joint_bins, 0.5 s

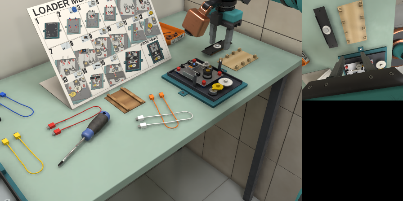R joints -24 0 101 0 78 -118, 607 240 940, -1 0 -100, -62 -78 0, 49. Base. Camera -414 302 1460, 79 13 -61, 16 -99 0

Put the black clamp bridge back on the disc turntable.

139 159 101 128 123 119 113 128 128 128
